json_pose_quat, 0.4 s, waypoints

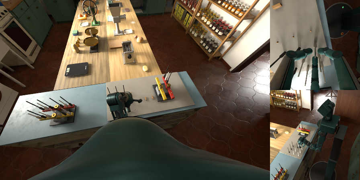R 384 24 97, 0 0 -100, -74 68 0, 19, tips 0 -18 152, 15 9 152, -16 9 152. Base. Camera 98 -7 774, 53 -5 -85, -10 -100 0
{"arm": {"position": [0.384, 0.024, 0.097], "rotation": [0.001, 0.402, -0.916, -0.001], "gripper": 0.019, "thumb": [0.000, -0.018, 0.152], "index": [0.015, 0.009, 0.152], "middle": [-0.016, 0.009, 0.152]}, "base": [0.000, 0.000, 0.000]}

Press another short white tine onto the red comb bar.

{"arm": {"position": [0.385, 0.024, 0.096], "rotation": [-0.001, 0.403, -0.915, -0.001], "thumb": [0.000, -0.017, 0.152], "index": [0.016, 0.009, 0.152], "middle": [-0.015, 0.009, 0.153]}}
